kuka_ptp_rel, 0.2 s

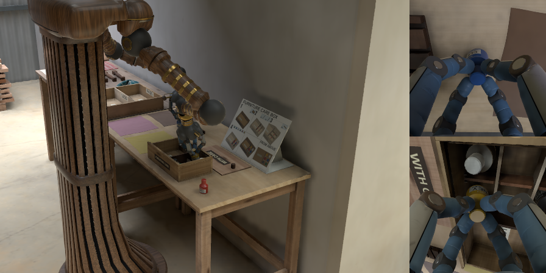R joints 68 61 -137 129 22 -70 -51, 428 -149 955, 28 13 -95, -69 72 -10, 19, tips 0 -19 178, 19 0 179, 0 19 179, -20 0 179. L joints 60 61 -106 80 63 -71 -16, 667 402 916, 0 0 -100, -71 71 0, 22, tips 0 20 179, 20 0 180, 0 -21 180, -20 0 180. Torso joints 599. Base. Camera -843 -2199 2045, 50 77 -39, 84 -54 1

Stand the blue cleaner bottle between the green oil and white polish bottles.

R: PTP_REL {A1 -0.07, A2 -0.12, A3 -0.13, A4 -0.75, A5 0.19, A6 0.72, A7 -0.17}
R: GRIP(3.2)
L: GRIP(6.0)
L: SET_thumb({thumb_x 0.0, thumb_y 0.7, thumb_z -1.6})
L: SET_index({index_x -0.1, index_y 0.0, index_z -1.6})
L: SET_middle({middle_x 0.0, middle_y 3.0, middle_z -2.0})
L: SET_ring({ring_x 1.5, ring_y 0.0, ring_z -1.8})
